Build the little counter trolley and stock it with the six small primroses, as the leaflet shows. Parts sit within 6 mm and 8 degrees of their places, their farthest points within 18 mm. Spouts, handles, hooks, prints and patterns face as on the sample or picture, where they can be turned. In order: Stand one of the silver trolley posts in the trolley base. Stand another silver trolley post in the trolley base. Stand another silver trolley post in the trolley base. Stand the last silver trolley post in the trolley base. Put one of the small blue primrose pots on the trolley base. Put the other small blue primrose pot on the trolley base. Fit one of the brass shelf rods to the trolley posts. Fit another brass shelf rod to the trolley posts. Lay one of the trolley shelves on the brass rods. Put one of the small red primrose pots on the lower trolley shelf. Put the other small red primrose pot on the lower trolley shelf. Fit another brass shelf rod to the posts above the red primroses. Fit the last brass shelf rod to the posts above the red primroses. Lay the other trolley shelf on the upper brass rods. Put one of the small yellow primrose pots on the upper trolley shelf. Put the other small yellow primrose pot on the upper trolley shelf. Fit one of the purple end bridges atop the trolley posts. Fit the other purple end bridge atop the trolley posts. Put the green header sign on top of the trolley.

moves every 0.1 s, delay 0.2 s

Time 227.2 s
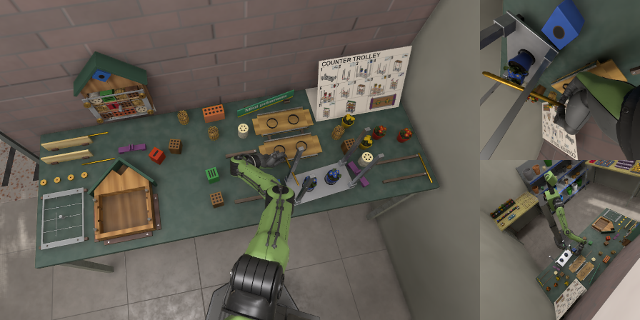C567 R549807387590473536522596517000t517538605i519553607m507544568r491540560e532753321

hold
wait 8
R500499499502500500500
R501498499503501500500
R502497498504502500500
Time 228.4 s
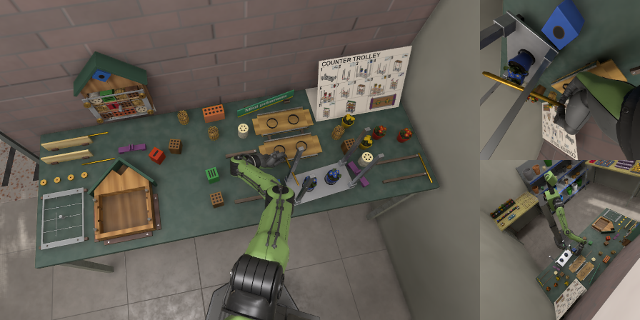C567 R549807387590473535522596517000t517538605i519553607m507544566r491537560e532753321

R502497498504502500500
R502497498504502500500
R502497497504502500500
R503498495504502500500
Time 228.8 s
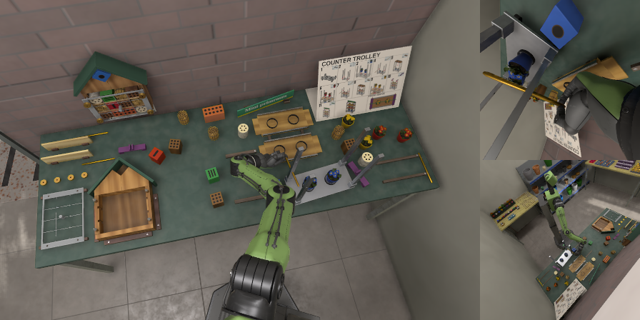C567 R550806386591472532522595522000t517538605i519553607m507544566r491537560e533753321

R503499492503501499500
R503499491
R503499491501500498500
hold
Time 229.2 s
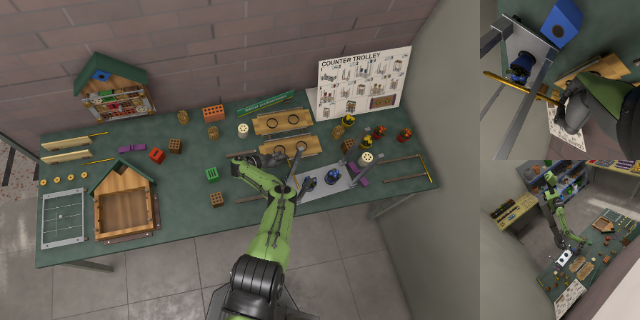C567 R551805383591470529523594526000t517538605i519553607m507544566r491537560e535753321

R501500498
hold
hold
hold
hold
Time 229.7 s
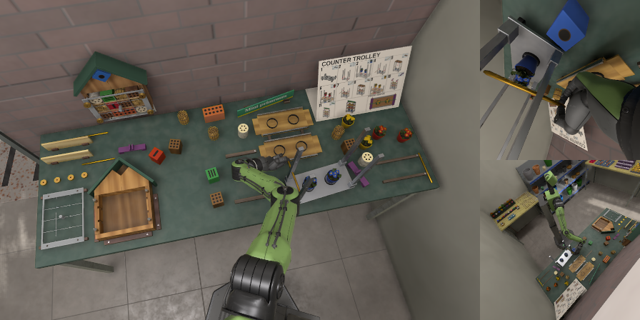C567 R551805381591469528524593527000t517538605i519553607m507544566r491537560e536753320

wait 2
R500500499
R500500498
R501500498499501499500
R501500497
R501500497499500499500
R501500497
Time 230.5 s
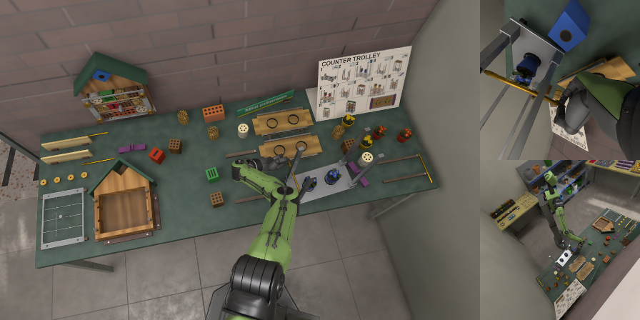C567 R552805381591468528525593525000t517538605i519553607m507544566r491537560e536753320

R501500497
R501500496
R501500496500500499500
R501500497
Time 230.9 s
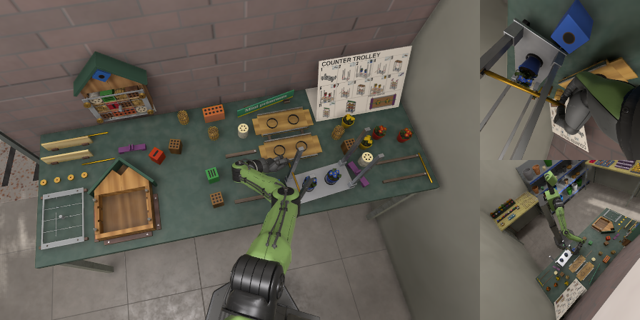C567 R552806379590467528526593525000t517538605i519553607m507544566r491537560e537753319

hold
hold
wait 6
R501499497
R502499493501501499500
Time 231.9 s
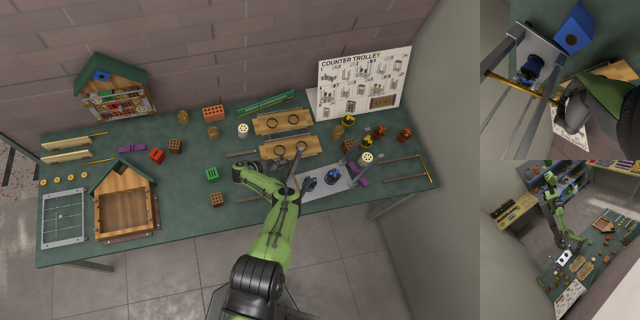C567 R552806379590467528526593525000t517538605i519553607m507544566r491537560e537753319

R502500491501501499500
R502500490
R503500491500500499500
R503500493500500499500
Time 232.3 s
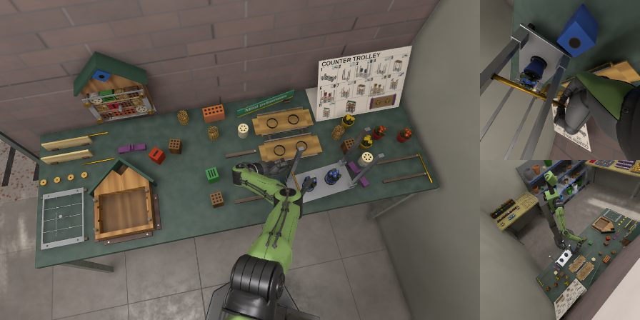C567 R553805375590465527528593526000t517538605i519553607m507544566r491537560e539753318

R502500496
hold
hold
hold
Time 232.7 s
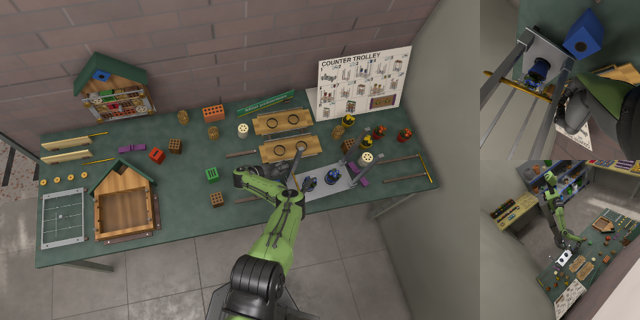C567 R554805374589465527529592526000t517538605i519553607m507544566r491537560e540753318

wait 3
Rt502510495i502490494
Rt500500499i500499500
Rt500499500i500501500
Rt500498500i499502500
Rt500497501i499503499
Rt500493501i499508499m500500502r500501502
R500499500t500493502i499508500r500502504
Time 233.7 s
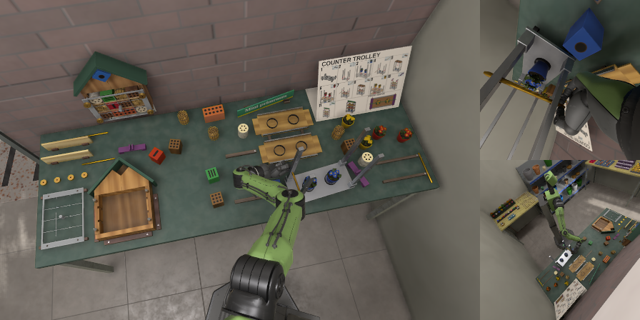C567 R554806373589465527529592526000t517535605i519556608m507544566r491537560e540753318

Rt500498500m500500506
Rt501501500i500502501m500500506r500502503
Rr500501502
Rm499500502
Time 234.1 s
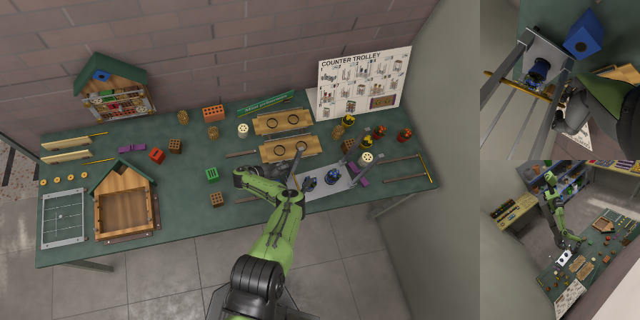C567 R554805373589464527529592526009t517529607i518564607m507543570r491539564e540753318

hold
Rm500500501r500500501
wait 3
R499501500
R497502500500501501500
hold
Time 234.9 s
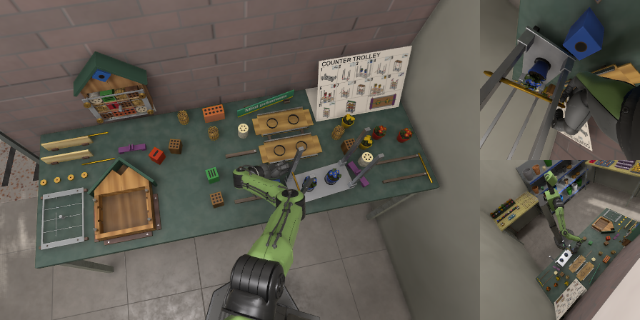C567 R554805374589464527529592526008t518530606i518564608m506543574r491540566e540753318

hold
R500500500
hold
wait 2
Rt500505500i500495500
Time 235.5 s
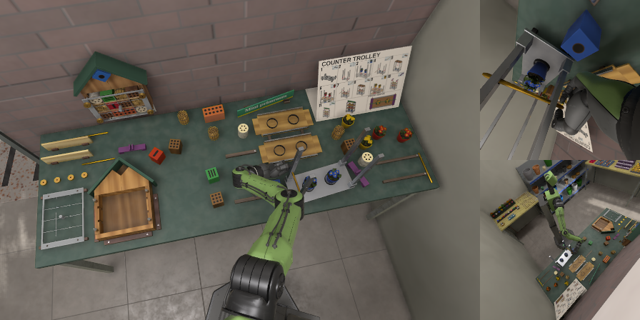C567 R553806374590465527528592526008t518530606i518564608m506543574r491540566e539754318

hold
Ri501495500
Ri501495500
Rt500496500i501495500
Ri500495500
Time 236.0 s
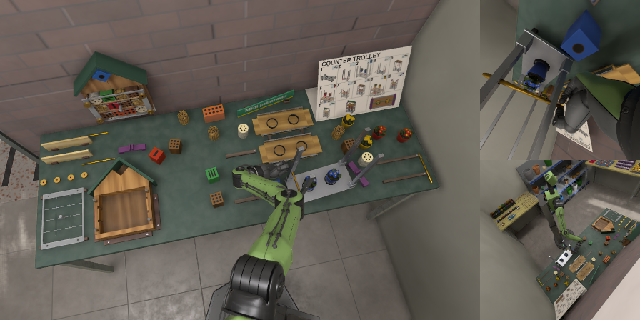C567 R553806374590465527528592526001t518535607i519558608m507543574r491540566e539754318

Ri500495500
Rt500506498i500496497m500500499r500501499
Rt501515493i502490492m500500497r500500497
Rt502521489i504484488
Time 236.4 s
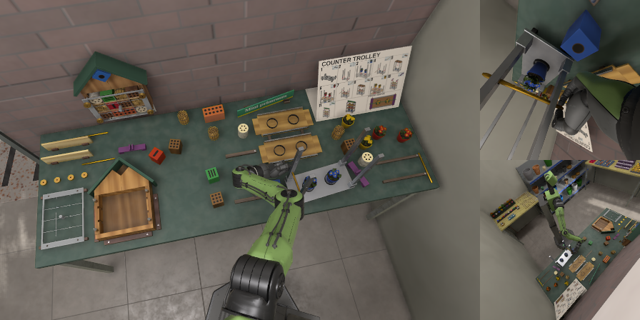C567 R553806374590465527528593526002t518531607i519553608m507543574r491540566e539754318

Rt503520488i504483487m500500497r500500497
Rt503519489i503482487m500500497r500500497
Rt503519489m500500497r500500497
Ri504481486m500500497r500500497
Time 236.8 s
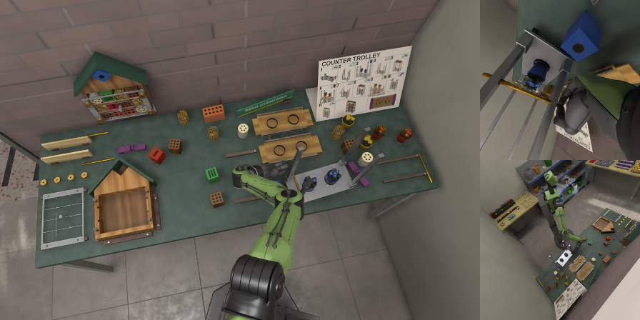C567 R553806374590465527528592526000t517537605i519552607m507544570r490540562e539754318

Rm500500497r500500497
hold
Rm500500498r500498500
Rm500500498
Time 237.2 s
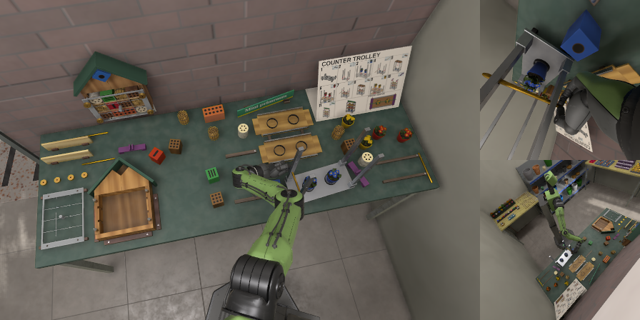C567 R553806374590465527528592526000t517537605i519552607m507544567r491540559e539754318

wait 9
R500500499
R501499498
hold
hold
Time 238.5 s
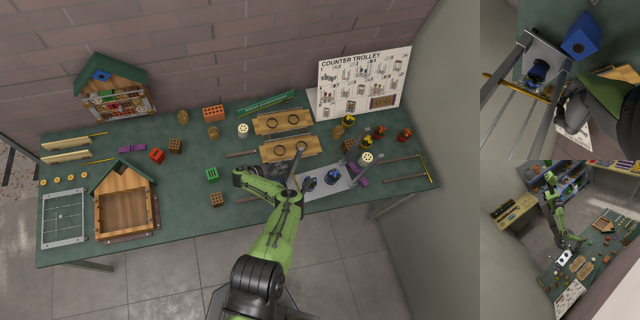C567 R553806373590465527528592526000t517537605i519552607m507544564r491538559e540753318

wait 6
Rt502514492i503485490
R500499500500500500500t501505498i501494497
Rt500499500i500501500
Rt500498500i500502500
Rt500497500i500502499
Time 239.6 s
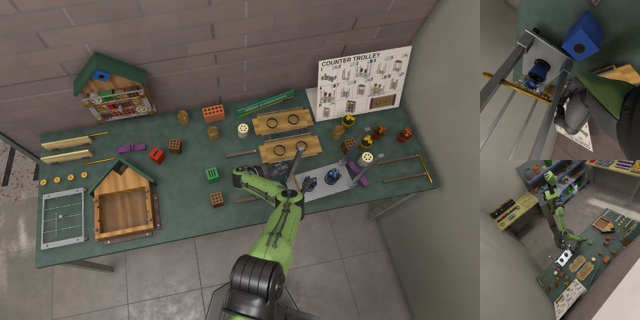C567 R553806373590465527529592526000t517536606i519553608m507544564r491538559e540753318

Rt500496500i500503499
Rt500492501i498510499m500500504r500501503
Rt500496501m500500506r500501505
R498500504t501500500i499505500m500500506
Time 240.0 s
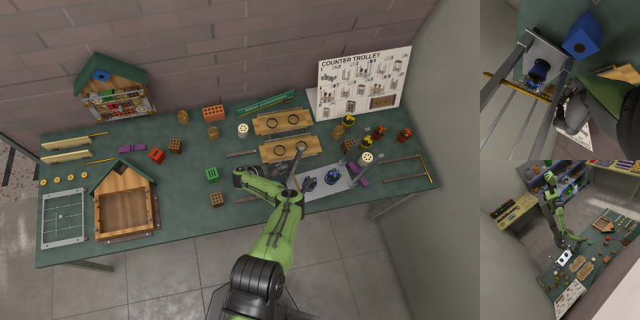C567 R553806373590465527529592526003t517532606i519557607m507544564r491538559e540753318

R496500510499500501500t501502500m500500506r500501504
R494500517499500503500
R492500521500500504500
R485501522502500507500
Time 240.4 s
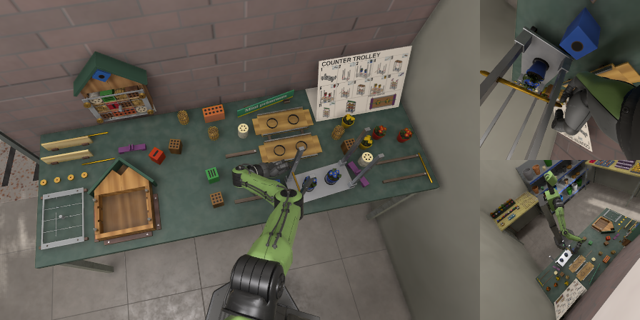C567 R552806376590466527527593525008t518530606i518564607m507543573r491540565e537753319

R478503519505500510500
R472505512508501513500
R470506506510502514500
R469506501512502514500
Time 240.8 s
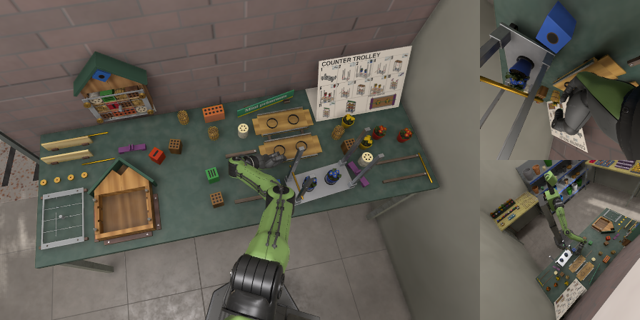C567 R545807385594476525516594530008t518530606i518564607m507543574r491540566e529753322

R469506499512502514500
R468506499511502514500
R468505498511502514500
R468504497511502514500
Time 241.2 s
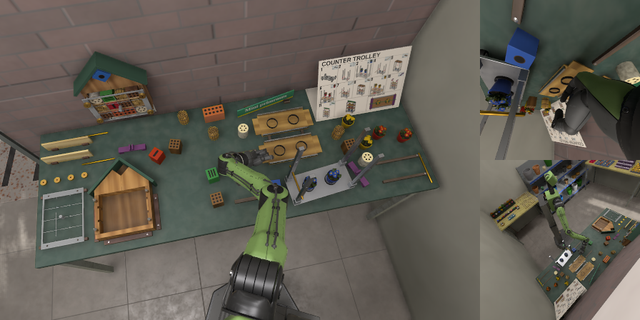C567 R532810385598492519499589545008t518530606i518564607m507543574r491540566e526754322

R469503497511503515500
R468503497510503515500
R468502497510503515500
R468501497509503515500
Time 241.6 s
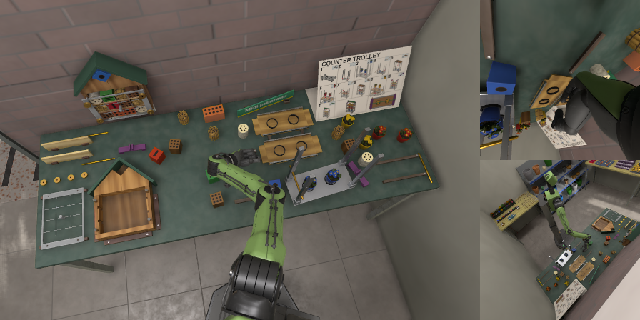C567 R519813385598510515483578560008t518530606i518564607m507543574r491540566e523755322

R468501496509504515500
R467500496509504516500
R468499496508503516500
R468498495508503515500
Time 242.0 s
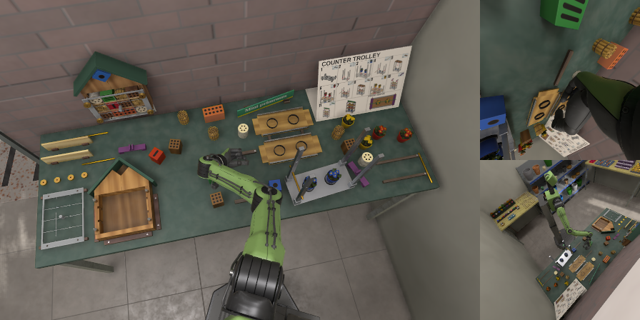C567 R505814383595530513471563572008t518530606i518564607m507543574r491540566e520756321

R470498495507503515500
R474498496506503513500
R480498497504502510500
R486498498503502507500
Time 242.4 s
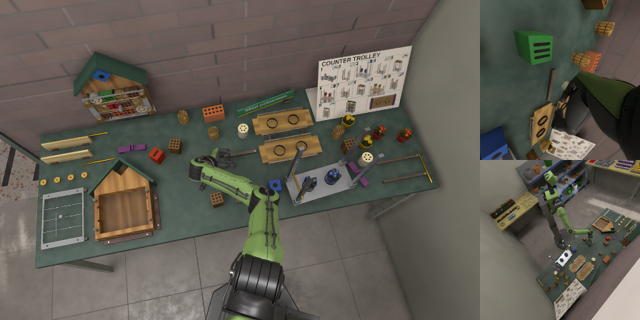C567 R491814382586549513462547580008t518530606i518564607m507543574r491540566e519757321

R492499498502501504500
R496500499
hold
R500500500500500500500
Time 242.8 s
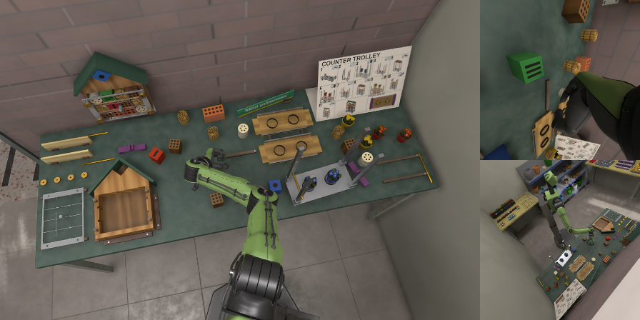C567 R485814381582556513459540582008t518530606i518564607m507543574r491540566e518757320

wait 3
B502500500
B509500501
B519500502
B529500503
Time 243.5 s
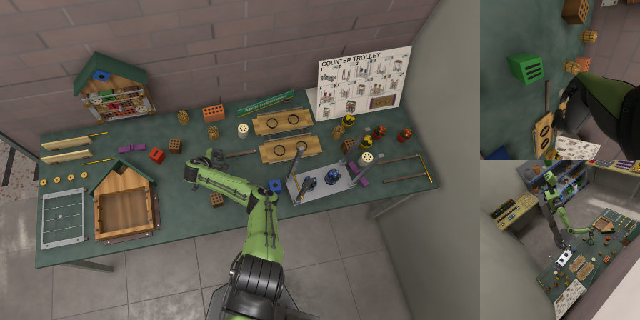C567 R485814381582556513459540582008t518530606i518564607m507543574r491540566e516758321

B538500503
B546500504
B553500505
B559500506
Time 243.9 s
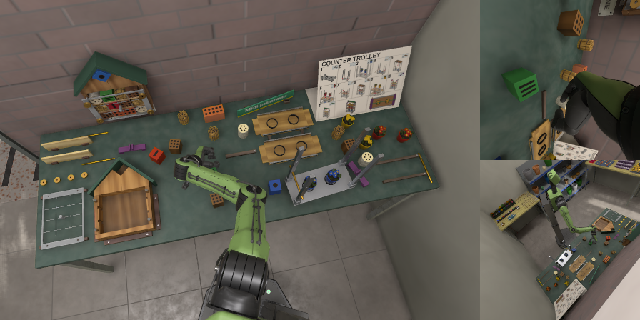C567 R471814385582556514459540582008t518530606i518564607m507543574r491540566e501758325

B565500506
R498500500 B568501507
B569501507
B569500505
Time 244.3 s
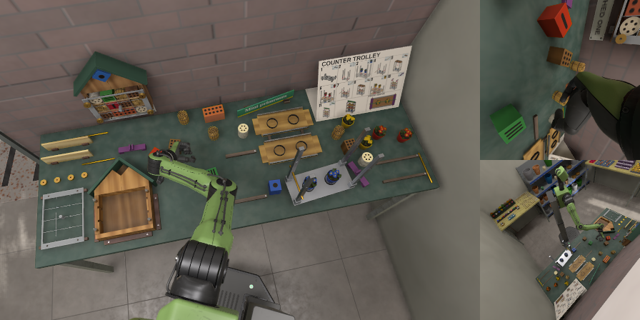C567 R447814390581556515458540581008t518530606i518564607m507543574r491540566e481758330

B568500504
B566500506
B562501507
B556500505
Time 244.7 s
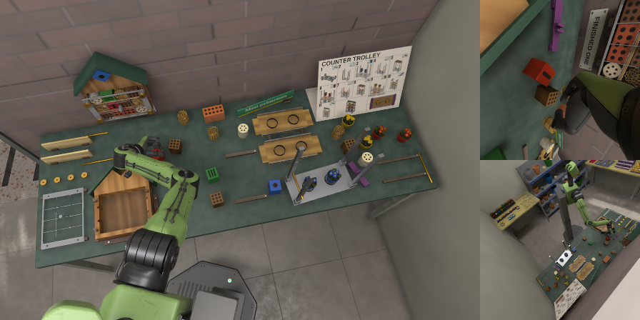C567 R415814396581556517456540580008t518530606i518564607m507543574r491540566e450758337

B549500504
B541500503
B532500504
B523500502
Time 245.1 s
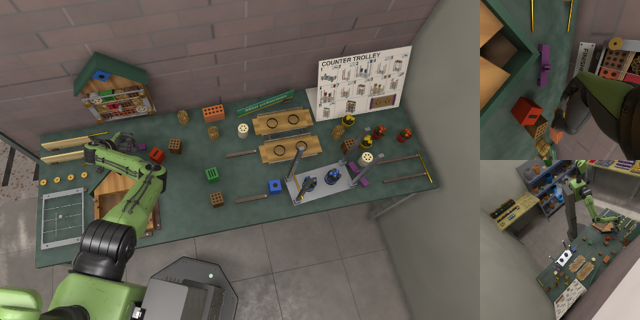C567 R385814401581556518455540580008t518530606i518564607m507543574r491540566e420758343

B514500501
hold
hold
hold
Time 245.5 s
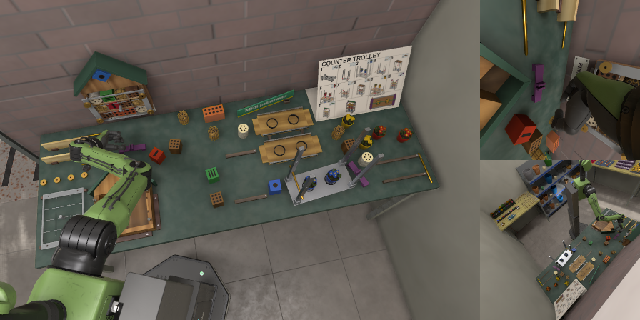C567 R376814403581556518454540579008t518530606i518564607m507543574r491540566e413758345

hold
hold
R497499500501501501500
R496498500501502503500
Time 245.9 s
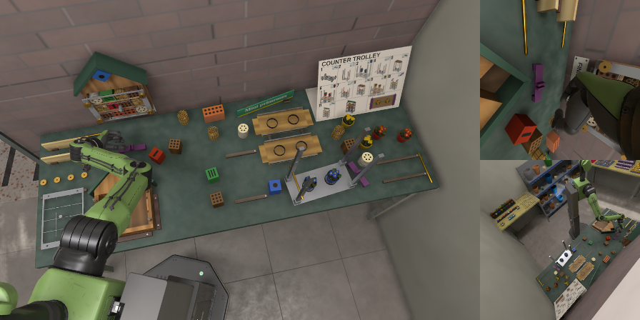C567 R377814403581556518454540579008t518530606i518564607m507543574r491540566e413758345

R491499499502502506500
R486502499503503509500
R480504499503504513500
R477505499504505515500
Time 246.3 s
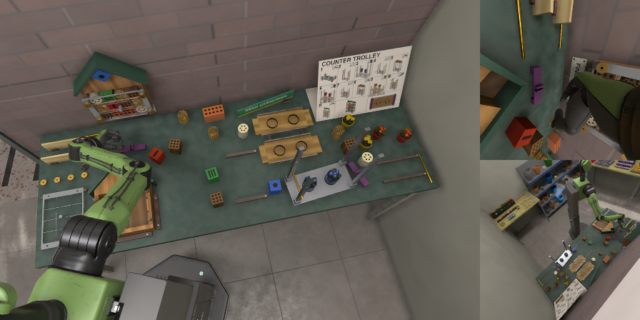C567 R374814403578561518454535582008t518530606i518564607m507543574r491540566e412758344

R476505499503505516500
R476504498503506516500
R477504498503506516500
R478505497503506517500
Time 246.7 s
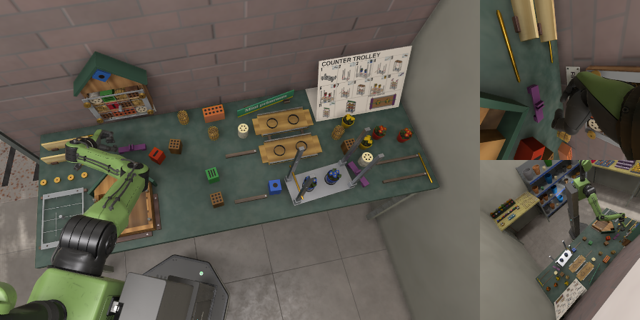C567 R365816403566573516454522586008t518530606i518564607m507543574r491540566e410759344

R479506496502506517500
R480506495501506516500
R481507495501506516500
R482507495501506516500
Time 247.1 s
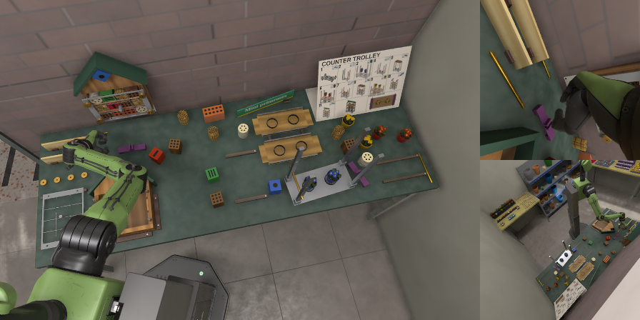C567 R353819402545588514459506591008t518530606i518564607m507543574r491540566e408760342

R484508494500507516500
R485509493499507516500
R488511492499507516500
R491510492499507514500
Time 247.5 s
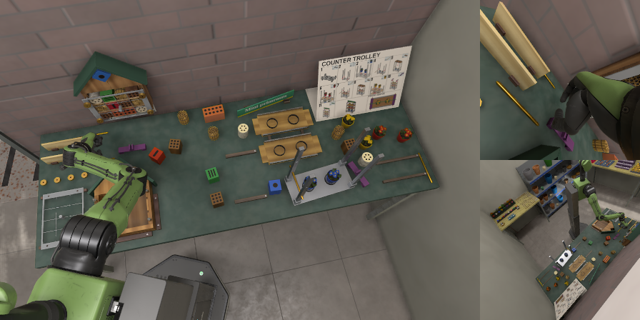C567 R345823399525596511468497595008t518530606i518564607m507543574r491540566e408762340

R494510492498506512500
R496509493498504509500
R498507495499503506500
R499504497499502504500
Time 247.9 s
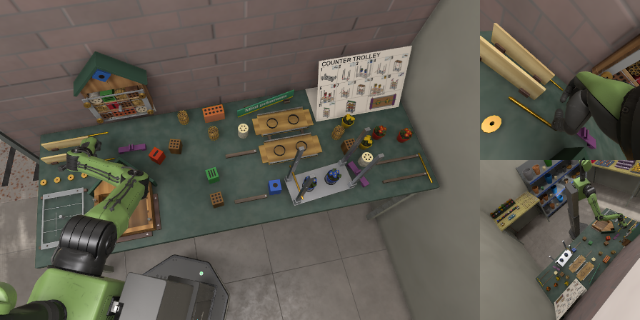C567 R341827396506599508478494597008t518530606i518564607m507543574r491540566e410764338

R500502498
hold
hold
hold
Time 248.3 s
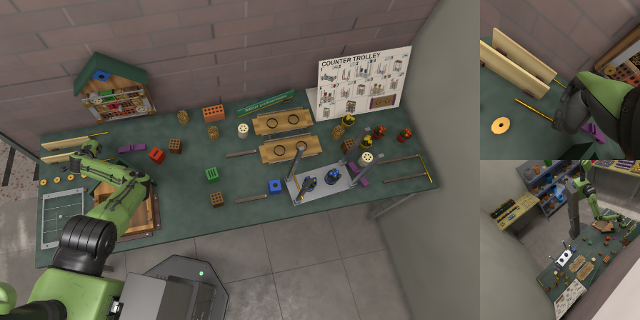C567 R340829395502600507481494598008t518530606i518564607m507543574r491540566e411764337

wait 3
R500504500
R500511500499499501500
R499520500498499501500
R499526500497499501500
R499525500497500501500
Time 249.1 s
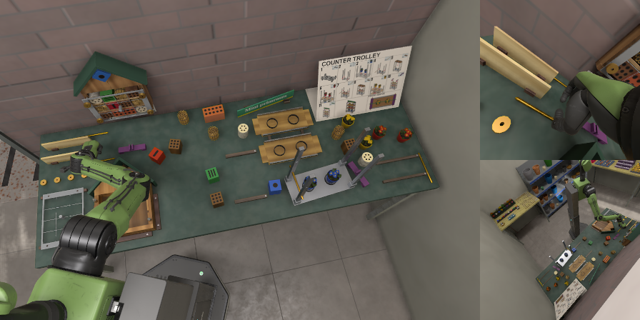C567 R340832395501600506480494598008t518530606i518564607m507543574r491540566e409765336

R499519500498500500500
R500515500498500500500
R501513500
R500511500499499500500
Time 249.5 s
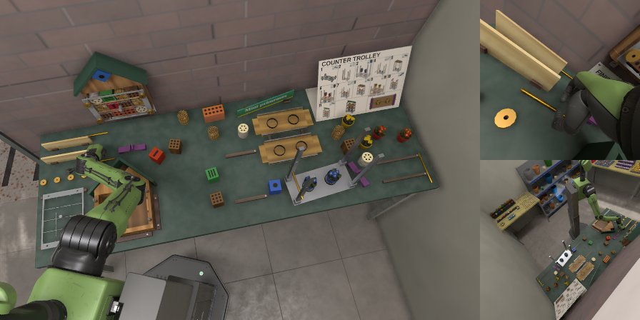C567 R339842395500600501480499598008t518530606i518564607m507543574r491540566e404767334

R499508500
R500504500
Ri500500501
hold
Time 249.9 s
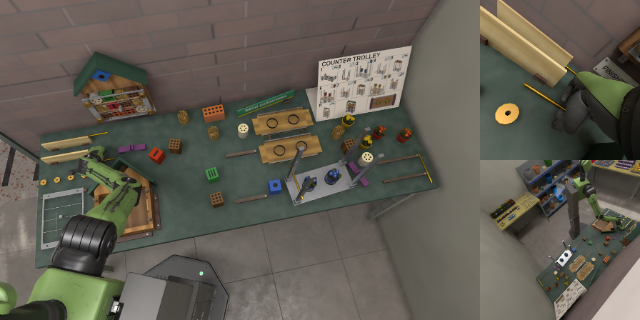C567 R340846395500600500479500598008t518530606i518563607m507543574r491540566e402767333

hold
Rt500505500i500496501
hold
Ri501496500
Ri501495500
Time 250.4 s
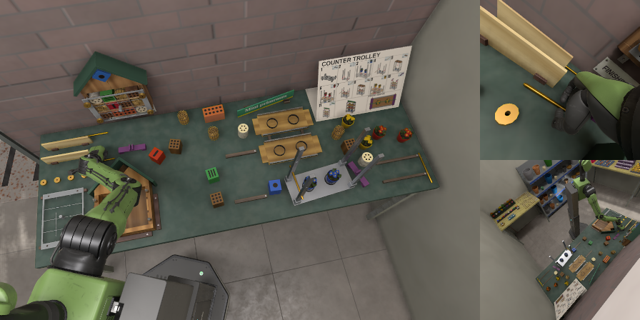C567 R339846395500600500479500598003t518534606i518561608m507543574r491540566e402767333

Rt500501500
Rt500502500i500496501
Rt500502500i500496501
Rt500498500i500500501
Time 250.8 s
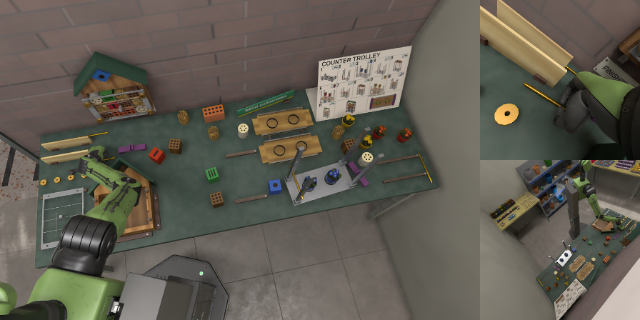C567 R339846395500600500479500598000t518536606i519556608m507543574r491540566e402767333

Rt500502498i500497498m500500499r500500499
hold
Rt500504499i500497499m500500498r499501498
hold
Ri501497499m500500498
Ri501496499r500500499
Rt501503498
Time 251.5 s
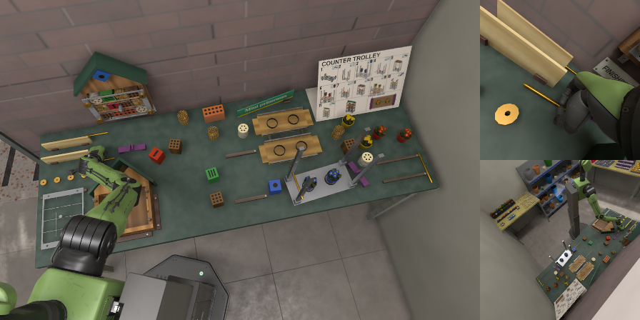C567 R340846395500600500479500598000t517537606i519555607m507543571r490541564e402767333

Rr501495499
hold
Rr501495500
Rr500498501
hold
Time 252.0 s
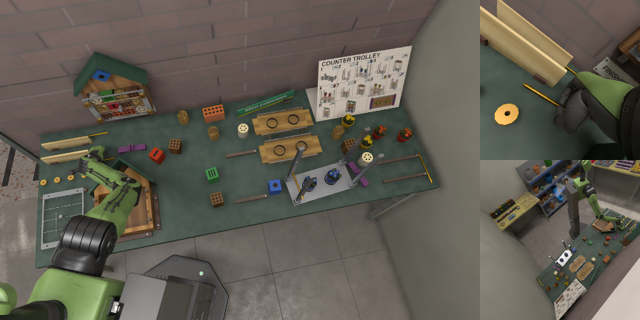C567 R340846395500600500479500598000t518537606i519555607m507543571r490537563e402767333

hold
Rt500503499
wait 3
R501498499
R501494499
R500488500501501500500
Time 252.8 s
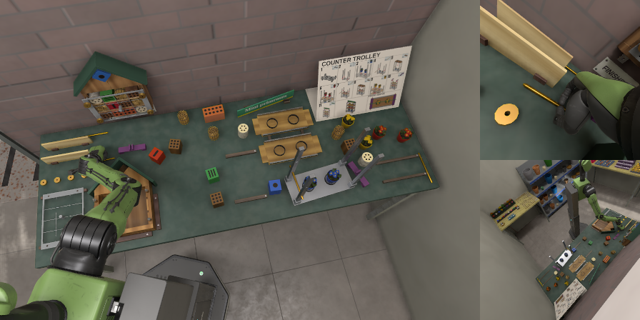C567 R340845395500600500479500598000t518536606i519554608m507543571r490535564e402767333

R500484499502501500500
R500479499502500500500
R500476499503501500500
R499476499503501499500
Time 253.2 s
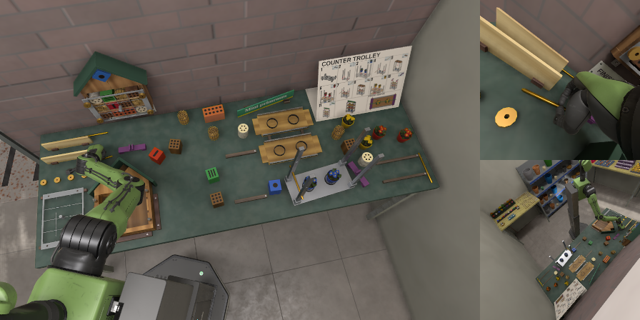C567 R340839395500600503480497598000t518537606i519554608m507543571r490535564e406766335

R499478499502501499500
R499483500502501499500
R500489499
hold
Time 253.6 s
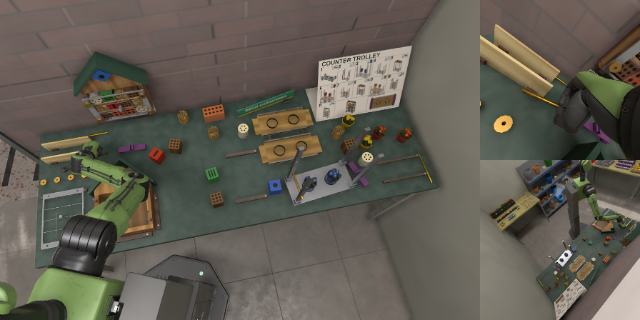C567 R340830395501600506481494598000t518537606i519554608m507543571r490535564e410764337

R500499500
hold
hold
hold
R497498499501498501500
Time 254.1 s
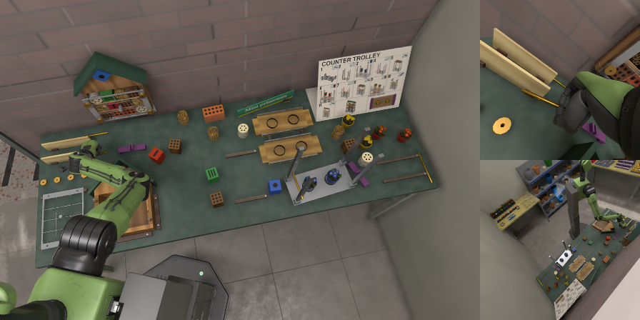C567 R340829395502600507481494598000t518537606i519554608m507543571r490535564e410764337

R494495498501495501500
R490492497502491501500
R485489496503488501500
R482487494505485501500
R481485492506483501500
